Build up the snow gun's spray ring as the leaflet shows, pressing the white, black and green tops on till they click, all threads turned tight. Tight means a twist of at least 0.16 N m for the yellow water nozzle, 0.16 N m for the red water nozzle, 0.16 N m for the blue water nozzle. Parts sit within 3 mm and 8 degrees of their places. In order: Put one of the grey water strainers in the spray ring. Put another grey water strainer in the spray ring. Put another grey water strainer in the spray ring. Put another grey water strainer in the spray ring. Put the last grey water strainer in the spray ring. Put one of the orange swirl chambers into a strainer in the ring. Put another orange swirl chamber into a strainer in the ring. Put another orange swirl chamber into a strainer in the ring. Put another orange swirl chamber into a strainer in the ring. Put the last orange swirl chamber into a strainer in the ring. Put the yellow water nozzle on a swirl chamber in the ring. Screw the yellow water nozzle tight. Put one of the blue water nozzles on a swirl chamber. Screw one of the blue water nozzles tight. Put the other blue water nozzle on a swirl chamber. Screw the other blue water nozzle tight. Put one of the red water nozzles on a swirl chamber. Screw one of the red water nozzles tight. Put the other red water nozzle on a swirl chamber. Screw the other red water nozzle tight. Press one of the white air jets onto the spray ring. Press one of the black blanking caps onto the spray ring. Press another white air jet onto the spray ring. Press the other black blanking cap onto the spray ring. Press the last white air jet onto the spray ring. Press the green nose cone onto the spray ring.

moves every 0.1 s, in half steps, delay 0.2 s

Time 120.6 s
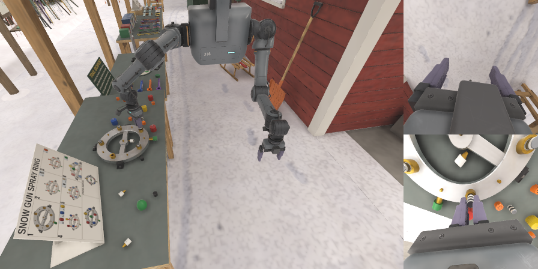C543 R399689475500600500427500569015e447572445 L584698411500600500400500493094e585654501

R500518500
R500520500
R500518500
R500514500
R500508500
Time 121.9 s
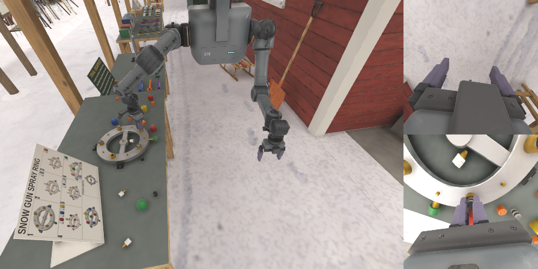C543 R399695475500600500427500569015e446576445 L584699411500600500400500493094e585654501

R499486502
R499462504500498500500
R497456524500490500500
R489472555500476500500
R484490580500468500500
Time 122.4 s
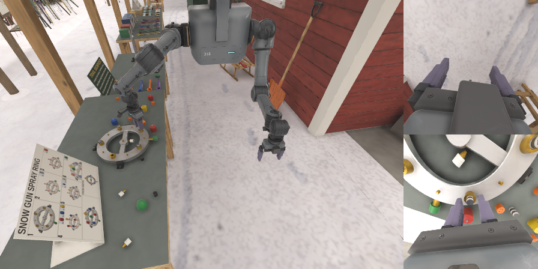C543 R398691475500600500427500568034e446573445 L584698411500600500400500493094e585654501

R483500584500464500500
R484506582500462500500
R486510579500462500500
R484512575500462500500
R487514568500460500500
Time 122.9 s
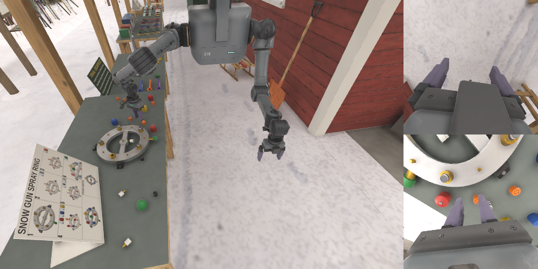C543 R395688494500600500410500544034e436579448 L584698411500600500400500493094e585654501

R490518553500462500500
R494522535500468500500
R497518520502476499500
R498508507
hold
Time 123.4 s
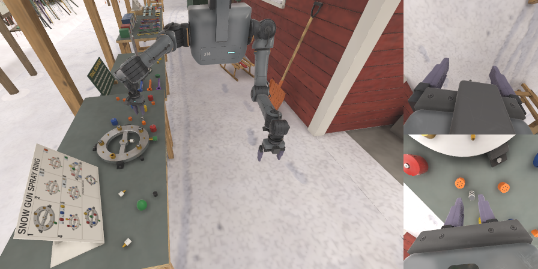C543 R391693511500600500401500511034e423590454 L584699411500600500400500493094e585654501

hold
hold
R502512499
R502524499
R501530502e490512509
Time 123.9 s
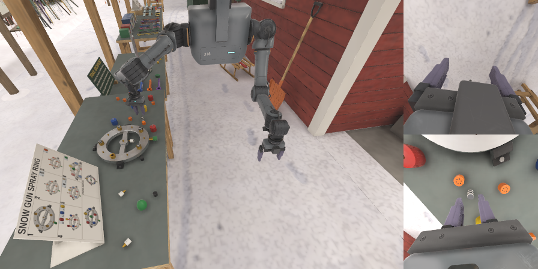C543 R391694512500600500400500506034e423591454 L584698411500600500400500493094e585654501

R501530502e492510507
R500526500e496514507
R500520500e499514504
hold
R500502500
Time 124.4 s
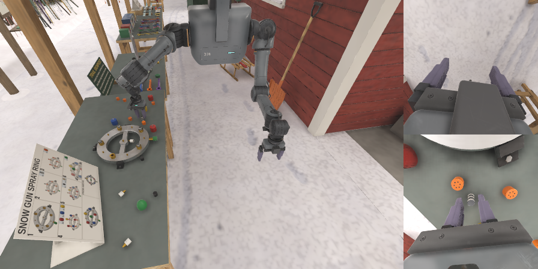C543 R391702512500600500400500506034e422594456 L584698411500600500400500493094e585654501

hold
hold
R500500500500500500478
hold
hold
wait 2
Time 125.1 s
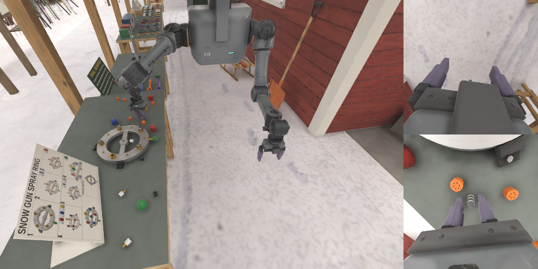C543 R391702512500600500400500506034e422595456 L584698411500600500400500493094e585654501

hold
R500496500
R499476496
R499454488
R492440465
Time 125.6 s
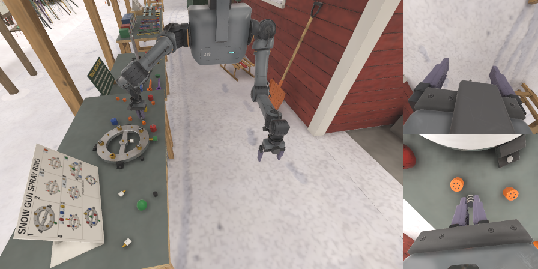C543 R391702512500600500400500506015e422595456 L584698411500600500400500493094e585654501

R486436439
R482448416
R478464404
R477476400
R477484398
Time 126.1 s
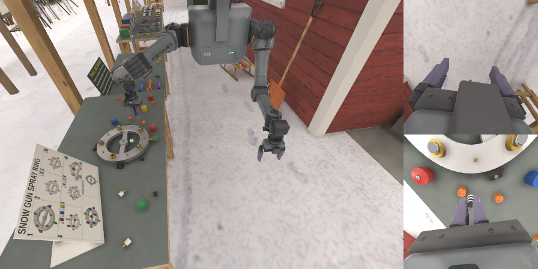C543 R388687499500600500400500506015e430583450 L584699411500600500400500493094e585654501

R476492397
R477496398
R477498398
R476500397
R476500397
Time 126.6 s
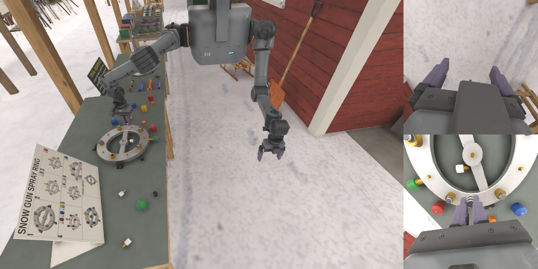C543 R382683471500600501400500506015e440576447 L584698411500600500400500493094e585654501

R476502397
R476506397e475496507
R477508398e469504509
R479508406498500501500e468512511
R482514416 Le500502500
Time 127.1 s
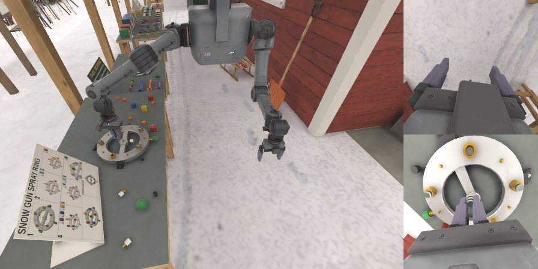C543 R376684442500600501400500506015e438575447 L584698411500600500400500493094e585654501

R486522437
R491524463
R495512483
R498504494
hold
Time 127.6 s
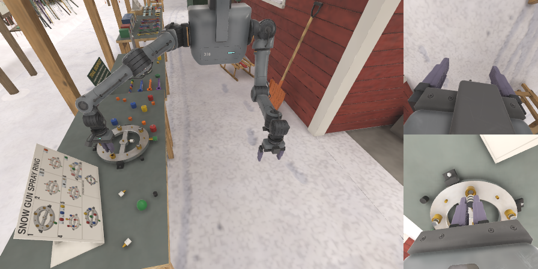C543 R372689422500600501400500506015e429581450 L584698411500600500400500493094e585654501

hold
hold
hold
R502502499
R502506499
R500512500
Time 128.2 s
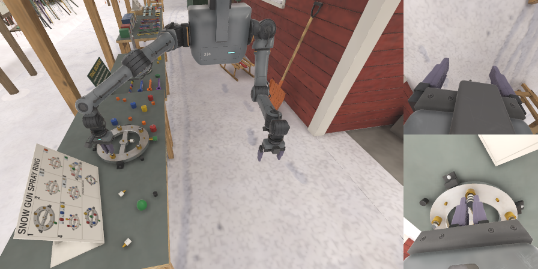C543 R371689422500600500400500506015e429581451 L584698411500600500400500493094e585654501

R498518501
R500520500
R502518499
R500516500
R500512500
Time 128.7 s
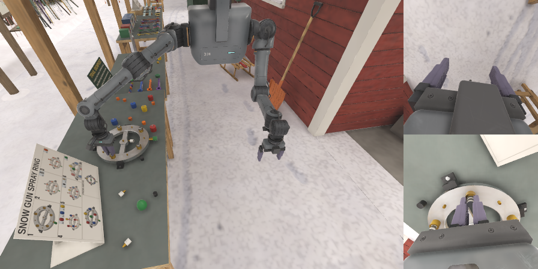C543 R372693422500600500400500506015e428584451 L584699411500600500400500493094e585654501

R500506500
hold
hold
R500502500500500500525
hold
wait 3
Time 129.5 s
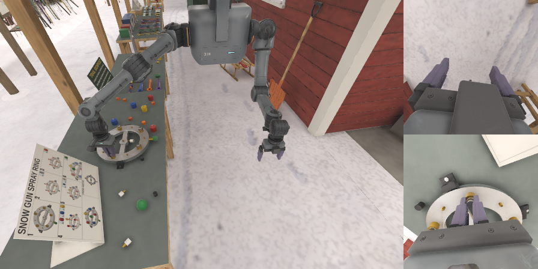C543 R371695422500600500400500506015e428586451 L584699411500600500400500493094e585654501

hold
R500486500
R501464502
R509456522
R520468563e542460479
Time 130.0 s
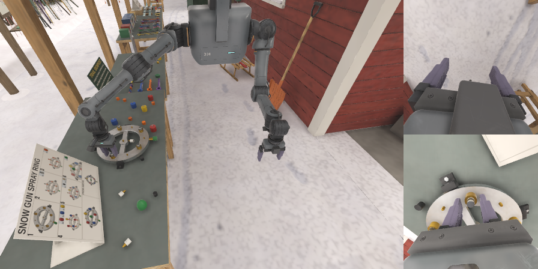C543 R372694422500600500400500506040e428585451 L584699411500600500400500493094e585654501

R529484592
R532494601
R532500601
R532504601
R532504603
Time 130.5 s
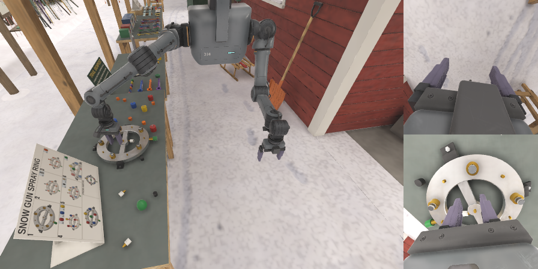C543 R378687442500600500400500506040e441577446 L584699411500600500400500493094e585654501

R532502603e508502498 Le502500499
R532502601
R532504601
R532504603
R532504603
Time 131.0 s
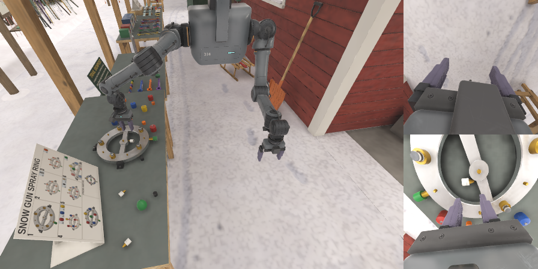C543 R385687468500600500400500506040e443578446 L584698411500600500400500493094e585654501

R530508597
R528514590
R523520570
R513528546
R507524523
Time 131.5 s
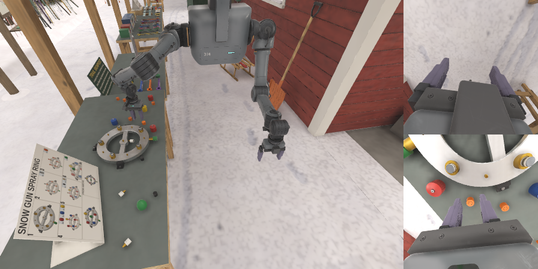C543 R394689495500600500400500506040e437584448 L584698411500600500400500493094e585654501

hold
R500502500
hold
hold
R500514500
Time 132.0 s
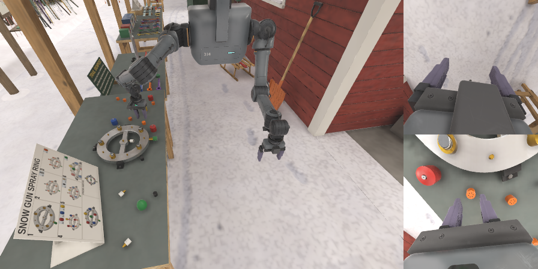C543 R396694501500600500400500506040e434589449 L584698411500600500400500493094e585654501

R500526500
R500532500e492514507
R500530500e493514506
R498530501
R500530500
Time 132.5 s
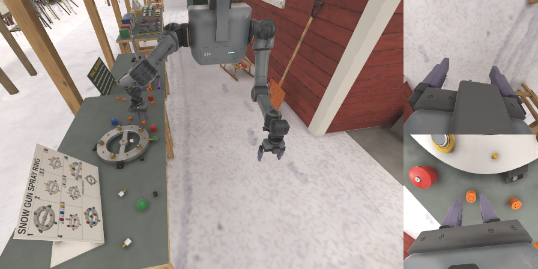C543 R396699502500600500400500506040e433592450 L584698411500600500400500493094e585654501

R500524500
R502518499
R499510498
hold
hold
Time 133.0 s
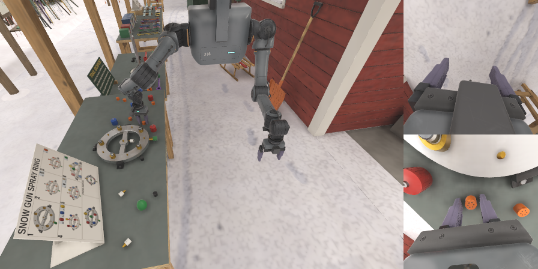C543 R396706501500600500400500506040e433597451 L584699411500600500400500493094e585654501

R500500500500500500480
hold
hold
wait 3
R500496500
R500478500
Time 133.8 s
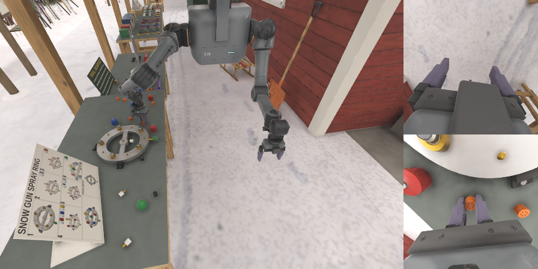C543 R396706501500600500400500506024e433597451 L584698411500600500400500493094e585654501

R500458494
R502440477
R505432459
R508442435
R508460419
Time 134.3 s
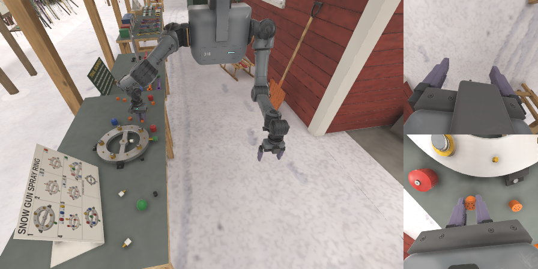C543 R396698499500600500400500506023e435590449 L584699411500600500400500493094e585654501

R509476416
R507486425
R505502446
R503514466
R502512485
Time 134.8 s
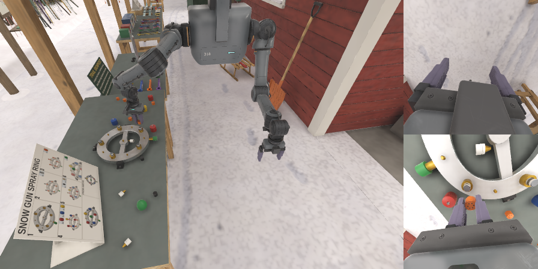C543 R398687479500600500400500506023e450578445 L584698411500600500400500493094e585654501

hold
hold
hold
R500502500498500499500
R500506500
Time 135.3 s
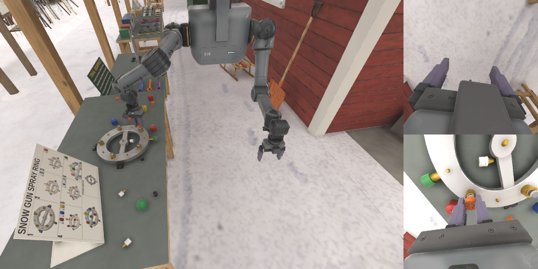C543 R399689475500600500400500506023e452578444 L584698411500600500400500493094e585654501

R501510502498500501500
R502512499
R502514499
R500516500
R500514500
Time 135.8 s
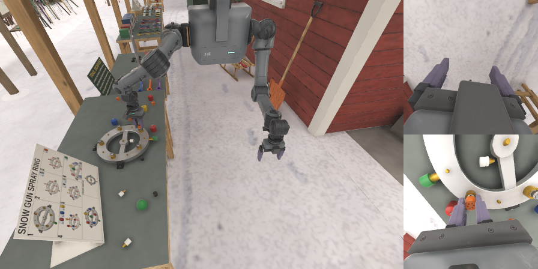C543 R399691475500600499400500506023e451580444 L584698411500600500400500493094e585654501

R500510500
R500506500
hold
hold
R500502500500500500516
